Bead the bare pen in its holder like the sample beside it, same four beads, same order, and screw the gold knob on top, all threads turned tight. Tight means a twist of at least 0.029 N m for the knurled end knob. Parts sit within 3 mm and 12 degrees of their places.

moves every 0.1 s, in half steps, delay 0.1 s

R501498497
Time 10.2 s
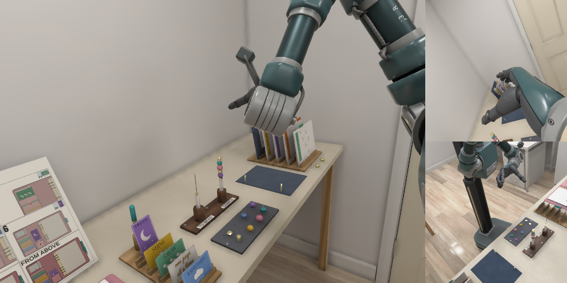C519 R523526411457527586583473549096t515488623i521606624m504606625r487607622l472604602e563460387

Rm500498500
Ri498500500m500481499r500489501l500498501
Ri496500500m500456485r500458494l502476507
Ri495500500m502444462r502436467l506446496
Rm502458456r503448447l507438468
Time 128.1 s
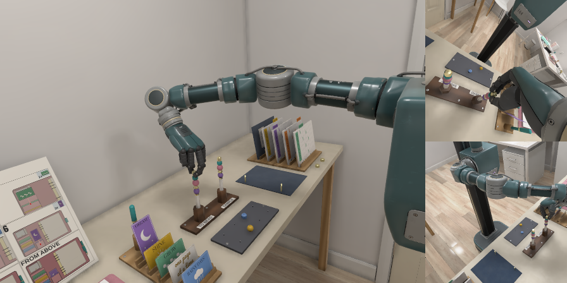C519 R482578418500600500564500423008t515533625i524554626m507558626r490540566l479540559e543522426

R502498499499592503500t502515496i499498498m499491497r500500497l500500497e566488564
R504498498499604503500t502518494i498495497m500490495l501500497
R504498498499610503500m500489495r500500497e595484572
R503498496497612504500t500515495r500500497l501501498e598474561
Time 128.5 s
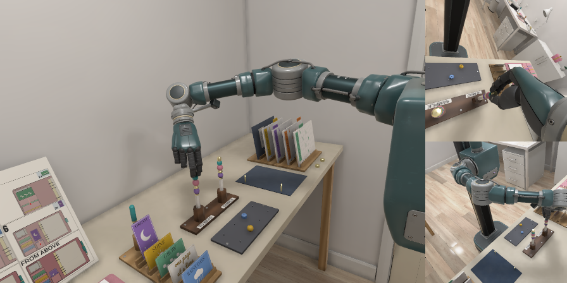C519 R483578418500600501498501400004t516537624i524554625m507558626r490540563l479540557e560519440

R501498497497612504500m499490496l500500498
R501498497499612503500r500500497l500500498e584452530
R501498497499606503500m499489495r500500497l500500498e566432510
R501498497499600503500
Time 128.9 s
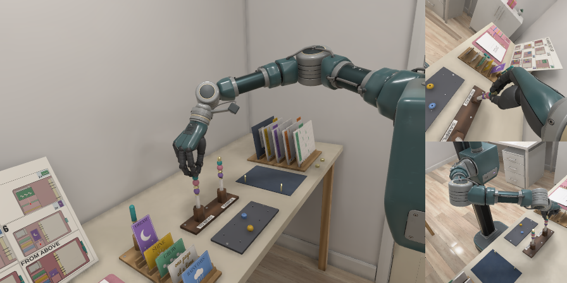C519 R483578418501600500428501431004t516537624i523554625m506558627r490540560l479540554e577508447

R503498496499580503500m499488495r500501497l500501498e516408471
R503498496499556503500
R501498497500542500500t500514496l500501498
R501498497500538500500t499510497i499496499m500491496r499501499
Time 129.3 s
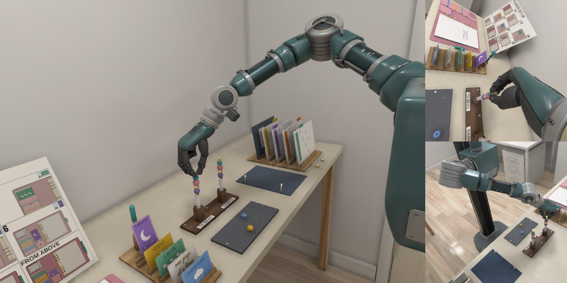C519 R483578418500600500404500471004t516537625i523554625m506558627r490541557l478541552e578491439

R502498499500538500500l500501499
R504498498500538500500e481454456
R503498496500538500500r500501499e490480476
R501498497500540500500e492490486
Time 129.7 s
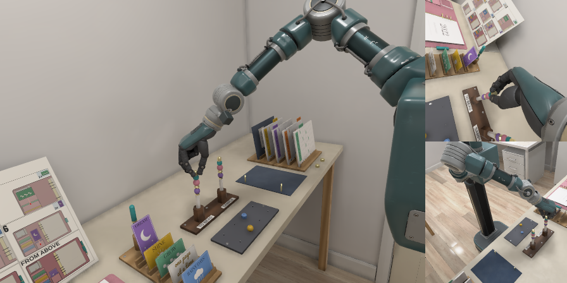C519 R483578418500600500400500498005t515537625i524555626m506558627r490542556l478542551e574480430

R501498497499540498500e490490485
R501498497500540500500e488496490
R501498497500542500500e492506502
R501500497500552500500e491522514
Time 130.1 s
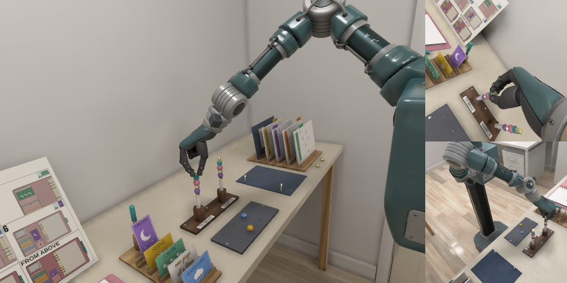C519 R483578418500600500404500527005t515537625i524555626m506558627r490542556l478542551e572479428

R501500497500578500500e477542521
R499498498500600500500e459560522
R499498498501610502500e440562507
R502498499500612500500t499513496i499495498m499489495r500501500
